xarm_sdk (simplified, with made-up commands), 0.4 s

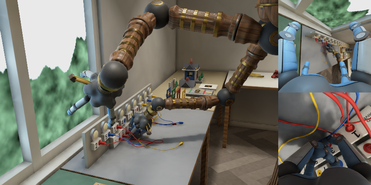R 816 -80 28, 64 1 -77, 77 0 64, 0, tips 0 19 150, 5 -3 169, 0 -24 110, -8 -6 172. L 705 455 438, 61 -61 -51, 56 -13 82, 195, tips 0 110 179, 110 0 179, 0 -110 179, -110 0 179. Base. Camera 186 1275 747, 37 -88 -29, -93 -38 -3
right.set_servo_cartesian([816.5, -80.4, 27.7, 140.1, -0.4, 90.4])
right.set_gripper_position(0)
right.move_thumb(0.0, 18.8, 150.3)
right.move_index(5.2, -2.7, 169.1)
right.move_middle(0.0, -23.8, 109.5)
right.move_ring(-8.1, -5.8, 172.1)
left.set_servo_cartesian([704.9, 455.2, 438.1, 121.9, 15.3, 54.2])
left.set_gripper_position(850)
left.move_thumb(0.0, 109.7, 178.8)
left.move_index(109.8, 0.0, 178.8)
left.move_middle(0.0, -109.8, 178.8)
left.move_ring(-109.8, 0.0, 178.8)
base.move(0.0, 0.0, 0.0)

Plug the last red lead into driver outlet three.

right.set_servo_cartesian([817.8, -82.9, 32.1, 139.8, -0.2, 90.3])
right.move_thumb(0.0, 22.7, 147.6)
right.move_index(12.9, -2.8, 169.4)
right.move_middle(0.0, -26.2, 113.7)
right.move_ring(-16.6, -5.2, 173.0)
left.set_servo_cartesian([704.2, 455.1, 438.6, 121.9, 15.3, 54.2])
base.move(-0.2, 0.0, 0.0)
